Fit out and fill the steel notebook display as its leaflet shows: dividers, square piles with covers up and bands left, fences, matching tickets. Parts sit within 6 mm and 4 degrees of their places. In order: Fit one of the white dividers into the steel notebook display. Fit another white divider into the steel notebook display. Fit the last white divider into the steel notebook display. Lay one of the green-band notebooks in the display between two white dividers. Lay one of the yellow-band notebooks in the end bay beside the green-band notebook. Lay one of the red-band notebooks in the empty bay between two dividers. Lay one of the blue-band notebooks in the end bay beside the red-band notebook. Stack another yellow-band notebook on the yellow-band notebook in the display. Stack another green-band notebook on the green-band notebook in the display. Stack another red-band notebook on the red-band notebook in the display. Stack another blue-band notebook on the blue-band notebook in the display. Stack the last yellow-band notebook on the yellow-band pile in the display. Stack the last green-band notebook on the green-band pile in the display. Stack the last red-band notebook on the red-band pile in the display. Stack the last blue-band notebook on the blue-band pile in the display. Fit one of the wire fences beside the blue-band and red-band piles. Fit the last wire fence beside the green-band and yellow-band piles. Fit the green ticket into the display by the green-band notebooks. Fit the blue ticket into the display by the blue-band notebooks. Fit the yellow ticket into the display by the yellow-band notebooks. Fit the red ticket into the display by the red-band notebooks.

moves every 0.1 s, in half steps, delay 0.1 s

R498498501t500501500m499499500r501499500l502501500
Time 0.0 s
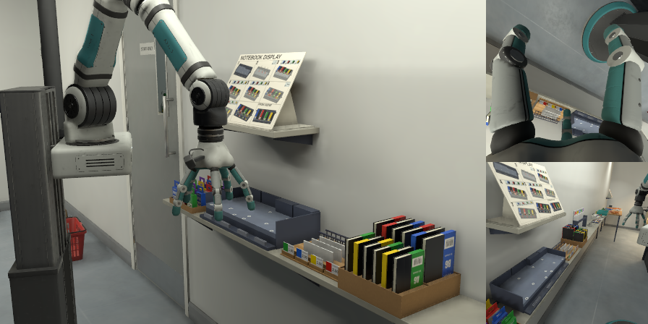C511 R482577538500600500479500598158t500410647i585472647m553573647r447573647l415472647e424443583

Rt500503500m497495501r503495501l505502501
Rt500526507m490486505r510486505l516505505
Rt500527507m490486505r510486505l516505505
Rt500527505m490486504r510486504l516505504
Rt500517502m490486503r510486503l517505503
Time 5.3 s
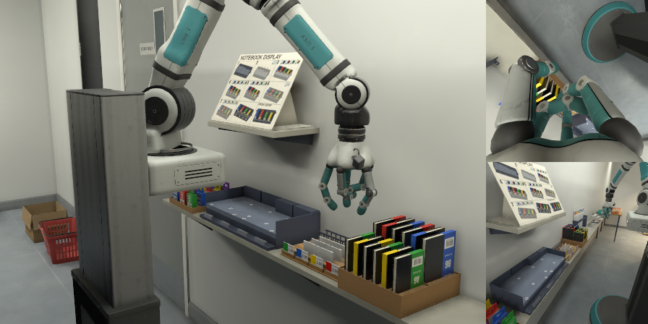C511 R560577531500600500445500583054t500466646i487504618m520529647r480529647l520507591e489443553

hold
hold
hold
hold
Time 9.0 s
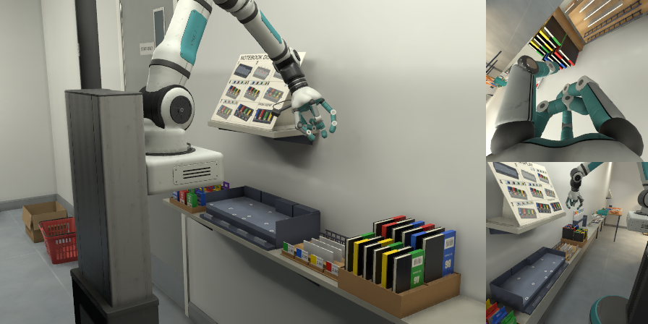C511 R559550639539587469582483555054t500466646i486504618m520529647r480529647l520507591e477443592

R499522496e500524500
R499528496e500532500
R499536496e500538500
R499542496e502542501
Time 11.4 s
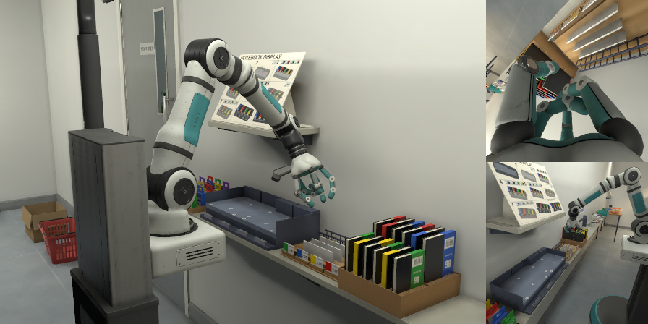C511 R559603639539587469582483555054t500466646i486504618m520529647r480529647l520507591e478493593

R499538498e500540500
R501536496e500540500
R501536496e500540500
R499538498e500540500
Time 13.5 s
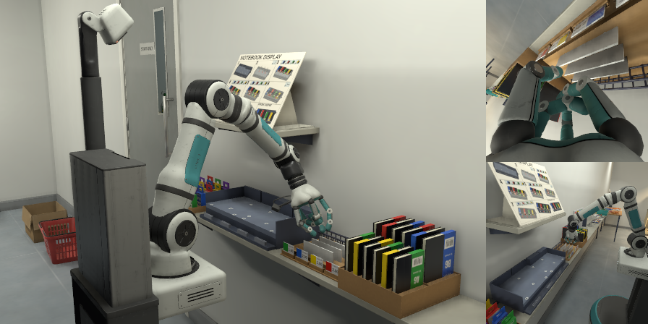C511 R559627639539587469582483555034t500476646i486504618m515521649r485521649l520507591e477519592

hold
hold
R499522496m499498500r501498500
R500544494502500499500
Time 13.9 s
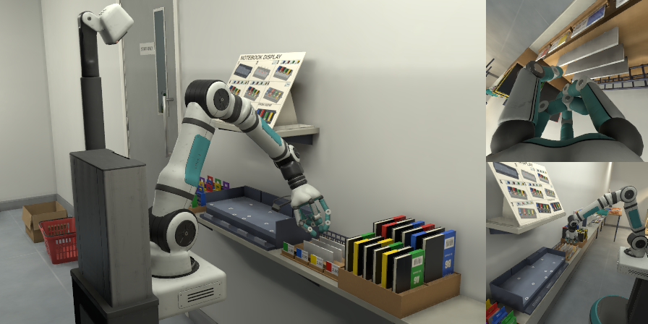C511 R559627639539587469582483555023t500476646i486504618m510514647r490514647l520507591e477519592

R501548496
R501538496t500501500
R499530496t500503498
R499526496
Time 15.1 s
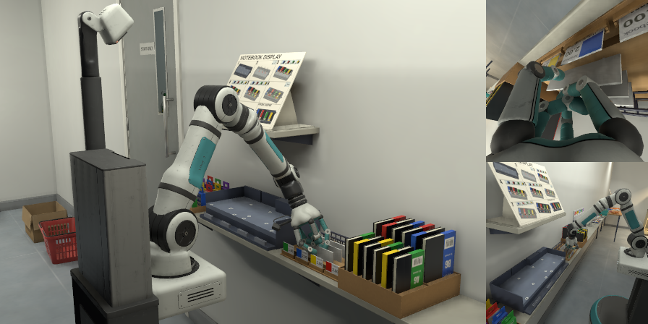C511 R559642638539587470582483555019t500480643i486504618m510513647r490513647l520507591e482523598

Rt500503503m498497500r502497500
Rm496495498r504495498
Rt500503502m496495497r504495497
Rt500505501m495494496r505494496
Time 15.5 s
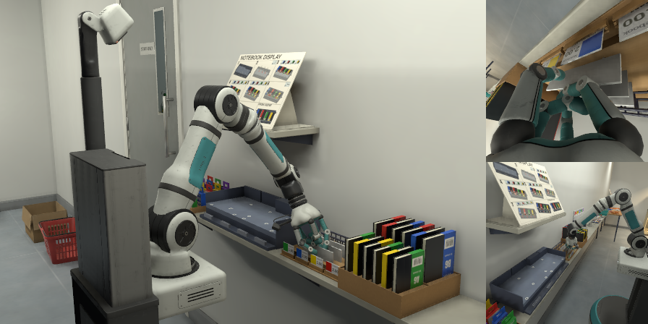C511 R559642638539587469582483554014t500482645i486504618m508511647r492511647l520507591e482524598

Rt500507499m496495497r504495497
Rt500508498m496495497r504495497
Rt500510496m495496497r505496497
Rt500511494m495496497r505496497
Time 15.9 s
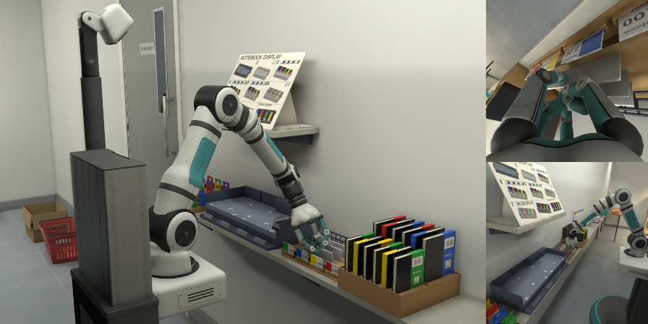C511 R559642638539587469582483555004t500489645i486504618m506506645r494507645l520507591e482524598

Rt500511494m495496497
Rr505495496
Rt500510494r506495496
Rm494495496
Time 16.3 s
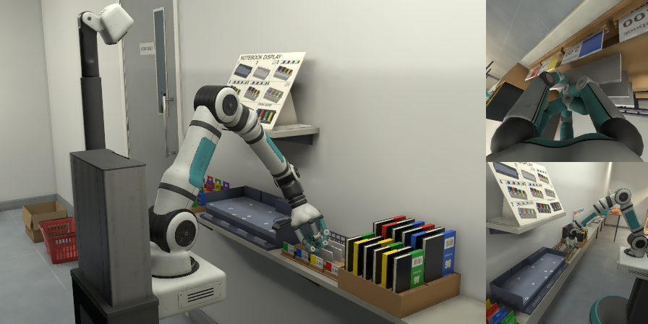C511 R559642638539587469582483554002t500491645i486504618m506507645r494507645l520507591e482523598

R499494498
R499476498
R499454498
R499442498500498500500r505494495
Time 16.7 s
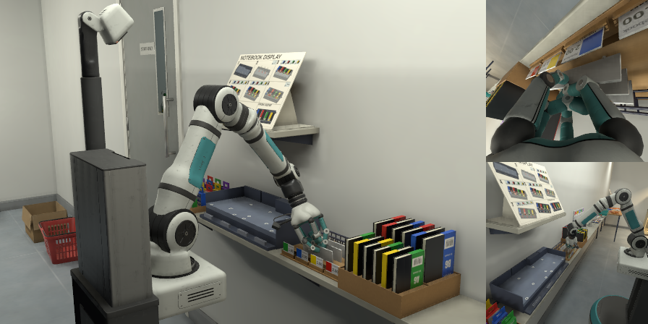C511 R559641638539587469582483554002t500491645i486504618m506507645r494507645l520507591e482523597

R498438501500494500500
R493436510501480502500
R487434529501460502500
R473434560504442501500
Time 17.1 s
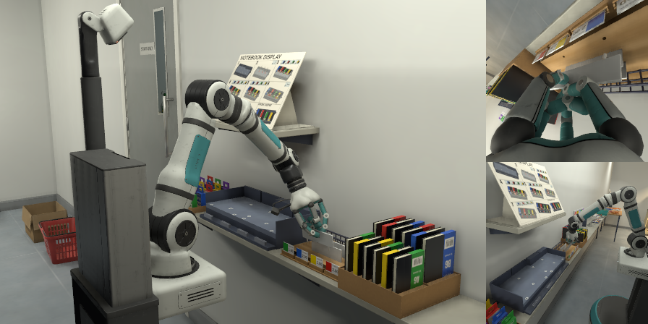C511 R558627640540587473578483560002t500492645i486504618m506507645r494507645l520507591e476519591

R460436586506430500500
R455444600508426498500
R453454607507426494500
R450468610508426492500
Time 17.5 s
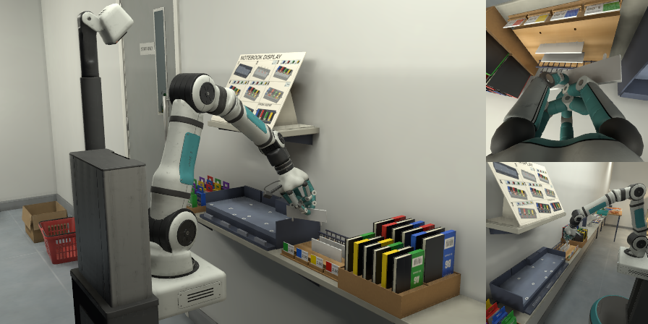C511 R551614658548588498539480590002t500492645i486504618m506507645r494508645l520507591e467515584

R448482612507426490500
R450504612505428488500
R450526610501430489500
R456550604496436493500
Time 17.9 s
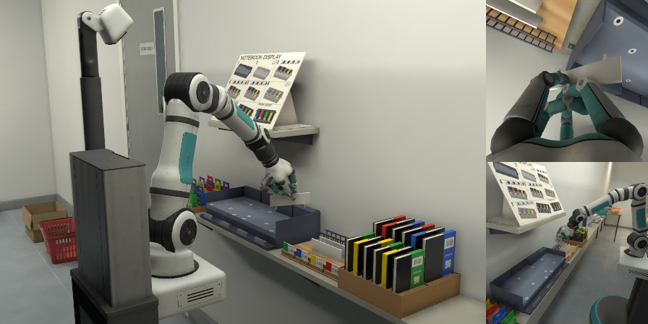C511 R540610684547583529484476596002t500492645i486504618m506507645r494508645l520507591e465515586

R467568597493444496500
R479568587488456501500
R491554573485466504500
R497530542491480505500
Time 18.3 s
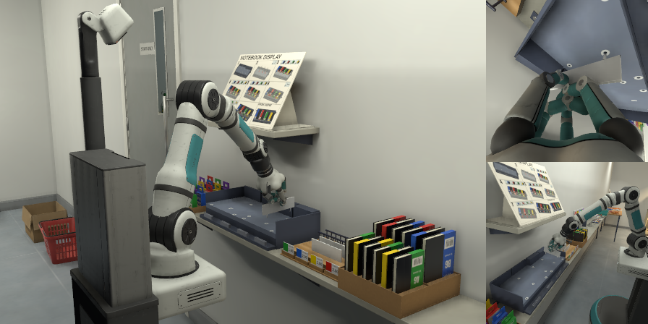C511 R532622704537584541448482584002t500492645i486504618m506507645r494507645l520507591e471521601

hold
hold
R499498496
R500502500498502501500
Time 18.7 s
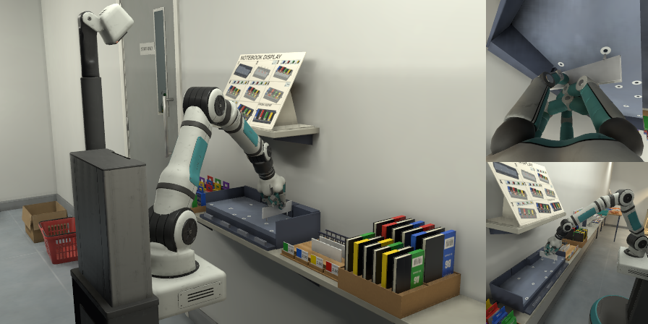C511 R532627712530587540439485578002t500492645i486504618m506507645r494507645l520507591e473525606

R499504502489506497500
R497508505481510493500
R499512502488508493500
R499516498
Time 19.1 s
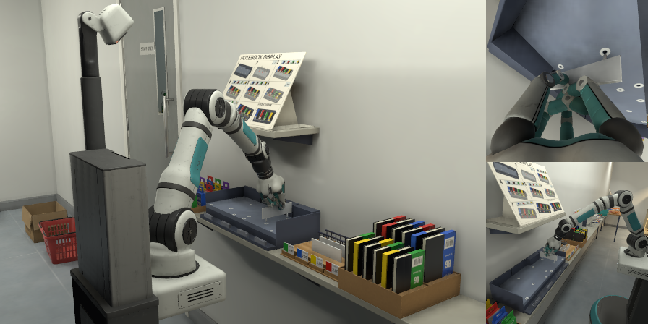C511 R531629713533589531442493581002t500492645i486504618m506507645r494507645l520507591e473527610

R501516496
R501518496
R499512498
hold
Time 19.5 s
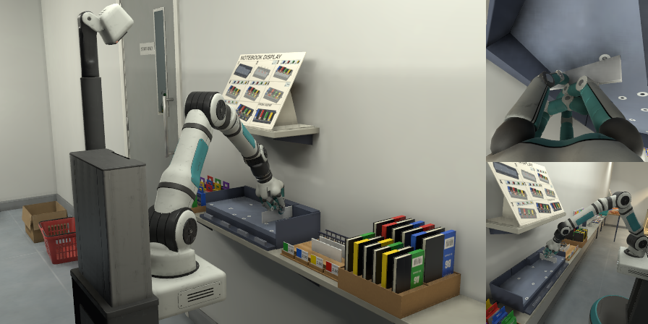C511 R532633713535589530443495582002t500492645i486504618m506507645r494507645l520507591e474528612

hold
hold
hold
hold
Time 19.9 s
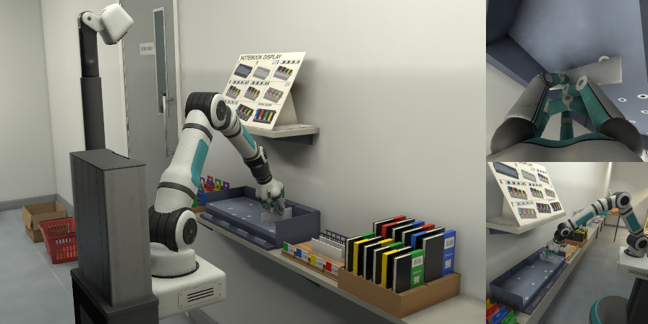C511 R531633713535589530443495582002t500492645i486504618m506507645r493507645l520507591e474528612

R501496496
hold
R499496498
hold
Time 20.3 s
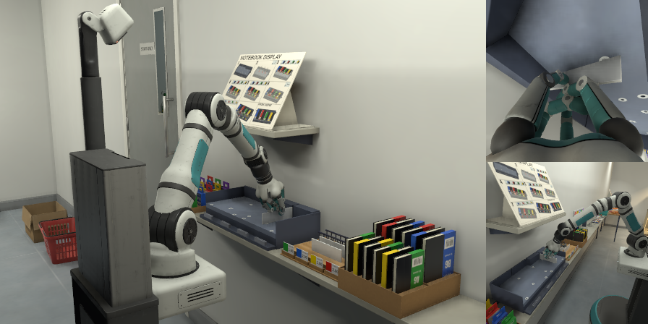C511 R532633713535589530443495582002t500492645i486504618m506507645r494507645l520507591e474528612

hold
Rt500495500m502503500r498503500
Rt500494502
Rt500494502r498503500
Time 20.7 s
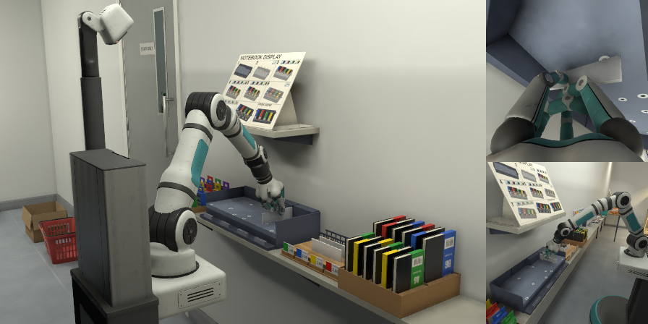C511 R532633713535589530443495582005t500490645i486504618m506508645r493508645l520507591e474528612

Rt500494501m502503500r498504501
Rt500494501m502504501
Rt500494501r499503502
Rt500494501m501502502
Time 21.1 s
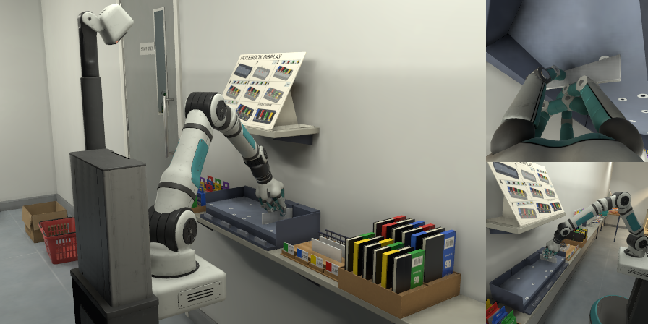C511 R532633713535589530443495582016t500482647i486504618m509512645r490512645l520507591e474528612

Rt500494501
Rt500494501
Rt500494501
Rt500496500
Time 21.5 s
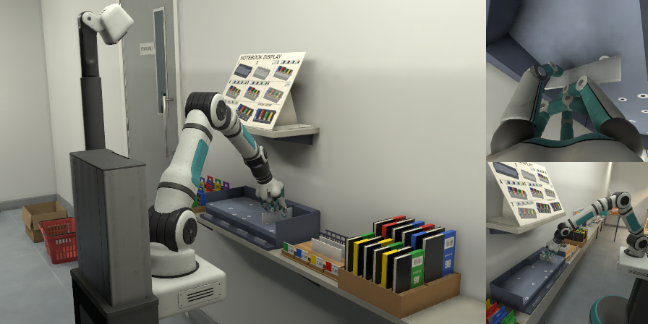C511 R532633713535589530443495582023t500476648i486504618m510513647r490514647l520507591e474528612

hold
R496494495t500503498
R486478487t500505497
R473460478500502500500t500505497
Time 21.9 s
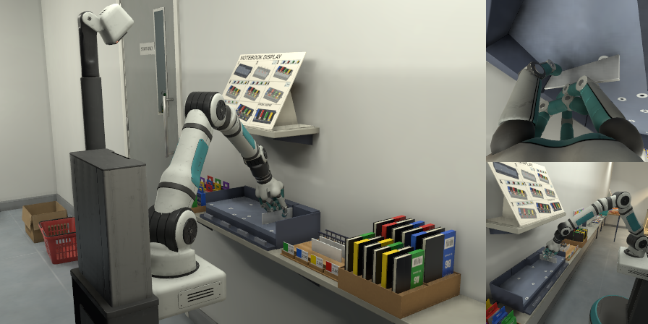C511 R531633713535589530443495582025t500472648i486504618m510513647r490514647l520507591e474528612

R474452468504514501500t500504497
R485454454507526502500t500504497
R510458433511540501500t500504497
R533462412511552503500t500503497
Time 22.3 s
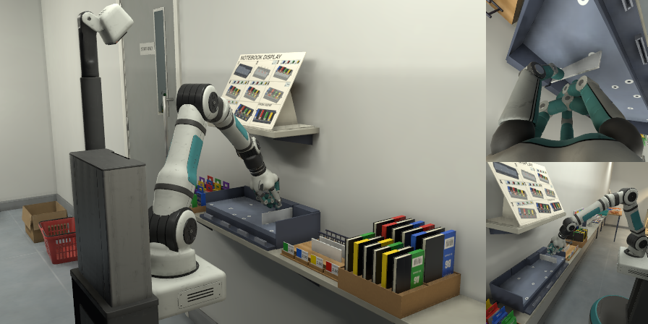C511 R527624706537588529452492587020t500479644i486504618m510513647r490514647l520507591e469522604

R548472397511560503500t500502499
R558484394509562502500
R560502396507562502500t500499501
R562514397505564505500t500499501
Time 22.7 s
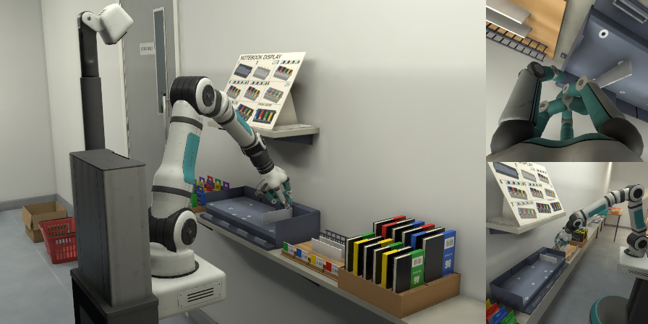C511 R538618682547587516498482598018t500482642i486504618m510513647r490514647l520507591e467517592

R567524398503568503500t500498502
R570530403501570502500t500498502
R572532407496574501500t500498502
R573532411494574500500
